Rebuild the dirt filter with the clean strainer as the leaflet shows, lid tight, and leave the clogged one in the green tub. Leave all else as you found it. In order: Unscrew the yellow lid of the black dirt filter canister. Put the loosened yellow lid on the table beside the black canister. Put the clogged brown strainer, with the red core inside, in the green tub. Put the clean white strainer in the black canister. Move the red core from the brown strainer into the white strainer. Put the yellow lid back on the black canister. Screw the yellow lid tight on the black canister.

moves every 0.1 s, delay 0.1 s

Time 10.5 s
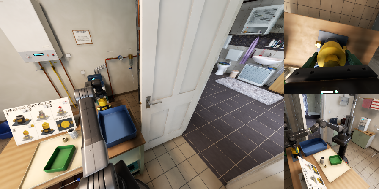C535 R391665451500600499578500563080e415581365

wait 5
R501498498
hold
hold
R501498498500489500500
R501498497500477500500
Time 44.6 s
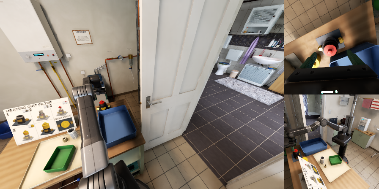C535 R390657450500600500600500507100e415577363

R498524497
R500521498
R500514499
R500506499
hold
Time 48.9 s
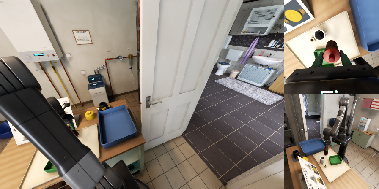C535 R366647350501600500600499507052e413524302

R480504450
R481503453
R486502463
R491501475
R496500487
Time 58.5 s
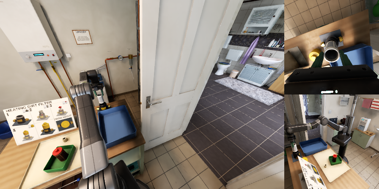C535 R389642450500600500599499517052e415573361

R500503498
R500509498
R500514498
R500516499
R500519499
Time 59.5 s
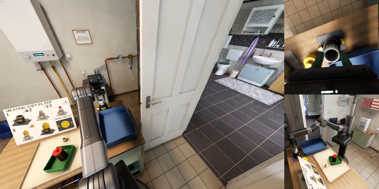C535 R390662450501600500599499517052e414579364

R499513498
hold
hold
hold
R500500499500500500514
hold
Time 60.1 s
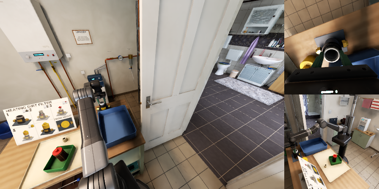C535 R389667450501600500599499517052e413581364

hold
hold
R500490498
R500476498
R498467491
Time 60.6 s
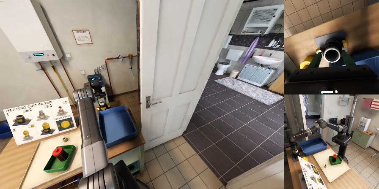C535 R389664450501600500599499517066e414579363

R495465478
R491473464
R488487454
R486498448
R486501447
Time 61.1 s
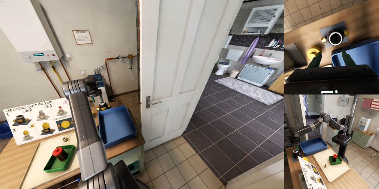C535 R385652434501600501599499517066e413557350

R487501447
R487501447
R487501448
R487501448
R487501448
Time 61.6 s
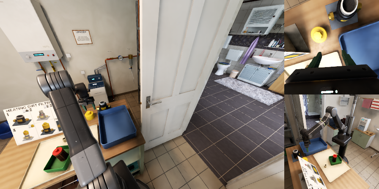C535 R377654406501600501599499517066e410542334

R487501447
R487501447
R487501448
R487501448
R487501448
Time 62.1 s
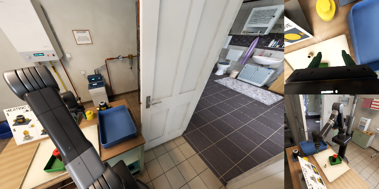C535 R370655378501600501599499517066e408533318

R487501448
R487501448
R487502448
R487501449
R488501449
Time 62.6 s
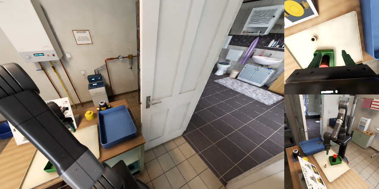C535 R362656350501600501599499517066e405528303

R488501451499500501500
R490501458
R493501470
R496500482
R499499492
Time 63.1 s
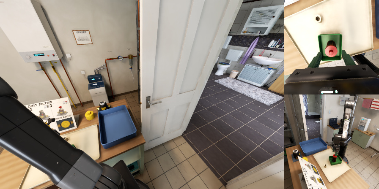C535 R356657328500600500599499517066e404526294

R501499498
hold
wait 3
R502500501
hold
hold
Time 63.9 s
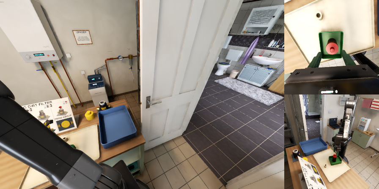C535 R356657328500600500599500517066e404526294

hold
R502508501500500500478
R502518502
R501519501
R501514500
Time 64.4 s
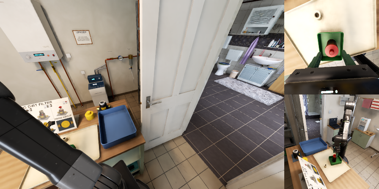C535 R356663328501600500599499517056e400529295

R502507499
hold
R501499500
R501499500500500500465
R501499500
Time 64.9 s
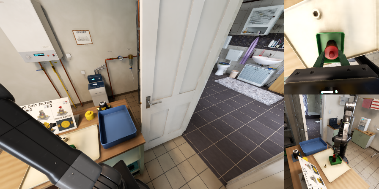C535 R357665328501600500599499517023e399530296

hold
hold
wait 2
R501484500
R501468500
R502455500
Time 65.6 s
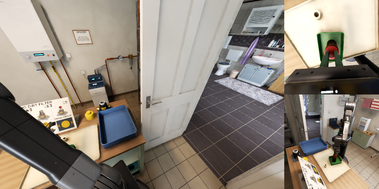C535 R357658328501600500599499517017e403527294

R502449501
R503449508
R506456518
R510474534
R513490547
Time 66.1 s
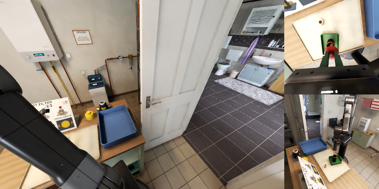C534 R359635336500600500599500517017e417520293

R514499552
R515500552
R515500552
R515499552
R515499552
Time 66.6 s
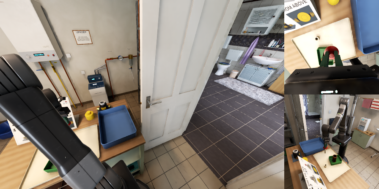C535 R366635365501600499599500517017e416524307

R515499552
R515499552
R515499551
R514499551
R514499551
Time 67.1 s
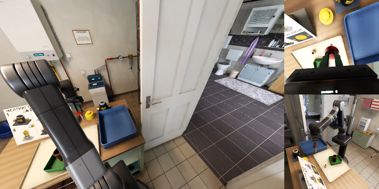C535 R374635393501600499599500517017e415532323

R515499552
R515499552
R514499551
R514500551
R514499551
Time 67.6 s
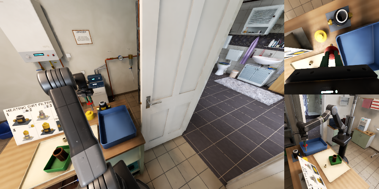C535 R382635422501600499599500517017e415545341

R514499551
R514499549
R513500546
R510499536
R507499524
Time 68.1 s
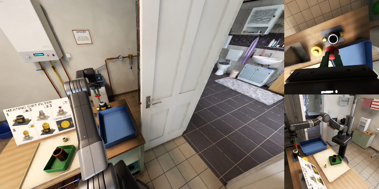C535 R389636447501600499599500517017e416568358

R503498511
hold
hold
hold
hold
hold
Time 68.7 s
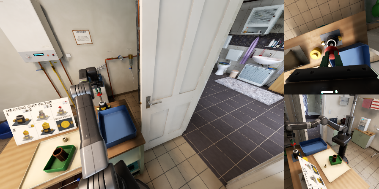C535 R390636450500600500599500517017e416572361

hold
R499498497
hold
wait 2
R501511499
R500524499
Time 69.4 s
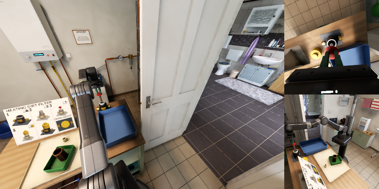C535 R389636450500600500599500517017e415572361

R500533499
R500535499
R500537498
R500534498
R500526498
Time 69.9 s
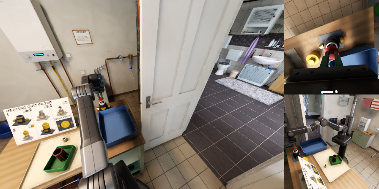C535 R389655450501600499599500517017e414577363

R500517498
R500507499
R500501499
hold
hold
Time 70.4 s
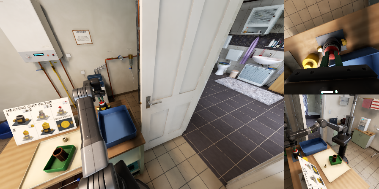C535 R389662450500600500599500517017e414579364

R501500499501500500519
hold
R500500499500500500500
hold
hold
hold
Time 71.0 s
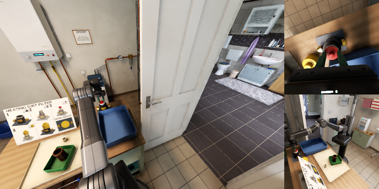C535 R389662450500600500599500517036e414579364

R500490498500500500524
R500475498
R494464492501500500540
R485461482500500500540
R474470472500500500500
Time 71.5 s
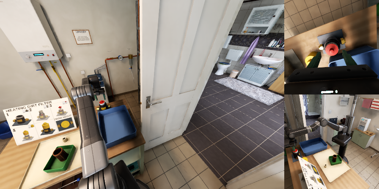C535 R387651448500600500599500517092e413571360

R467487465
R465506463
R468523465
R472535470
R476539474
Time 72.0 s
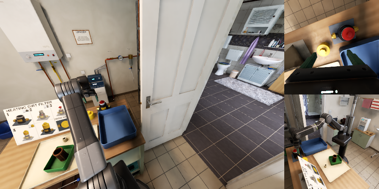C535 R370653431501600500599499517100e405564350

R481535479
R486526484
R492515490
R497506495
hold
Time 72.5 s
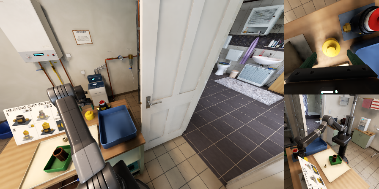C535 R362667422501600500599499517100e400567348

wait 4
R501499500
hold
R501499500
hold
hold
R501512499
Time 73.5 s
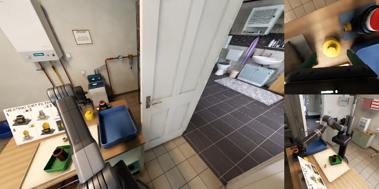C535 R362667423500600500599500517100e400567349

R500526499
R500536499
R500537499
R501530499
R501520499
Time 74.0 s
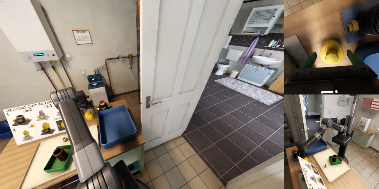C535 R362683423501600500599499517100e397577352

R500509499
hold
hold
R501499499500500500466
hold
hold
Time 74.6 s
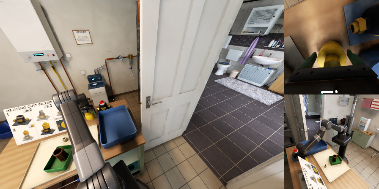C535 R362687423500600500599500517100e397578352

hold
hold
hold
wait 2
R500483499
R500466499
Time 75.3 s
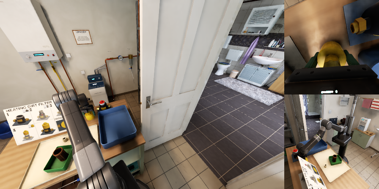C535 R362687422501600500599499517080e397577352

R500452500
R501447500
R502443500
R505445502
R514454513500499500500
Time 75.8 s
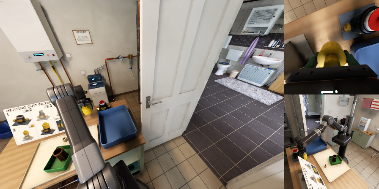C535 R363660423500600500599500517080e402562347

R525465525500498500500
R534482534
R538495537500498500500
R539501537500498500500
R537500535500498500500
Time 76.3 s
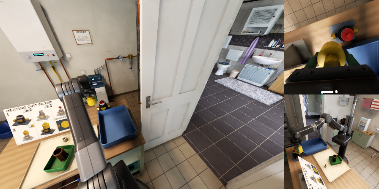C535 R378648439500600500598500520080e411567356

R529500528
R520500519501499500500
R509499508
R503499501
hold
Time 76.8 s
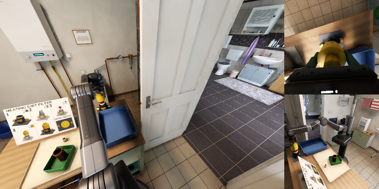C535 R390649450500600500598500522080e415574362

hold
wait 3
R499498498
hold
hold
hold
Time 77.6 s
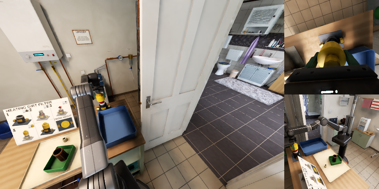C535 R389649450500600500598500522080e415574362

R501510498
R501520499
R500525499
R500522499
R500516498
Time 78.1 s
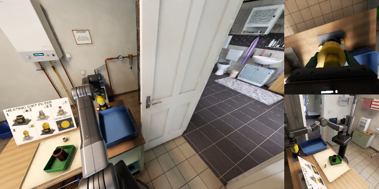C535 R390657450500600500598500522080e414577363

R500511498
R500508499
R500506499
hold
R500502498
